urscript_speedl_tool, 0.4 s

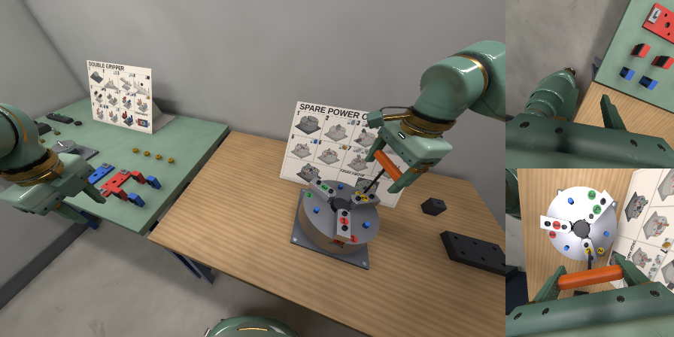R 311 299 274, -1 100 1, -6 -1 100, 89. L -373 342 200, 0 100 -1, 18 1 98, 42. Base. Camera 538, 0 72 69, 100 0 0

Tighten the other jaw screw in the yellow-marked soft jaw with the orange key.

speedl(in_tool([0.018, 0.000, 0.004, 0.02, 0.00, -1.40]), a=5) # right
rq_move(75) # right
speedl(in_tool([0.000, 0.000, 0.000, 0.00, 0.00, 0.00]), a=5) # left
rq_move(159) # left
set_base([0.000, 0.000, 0.000])
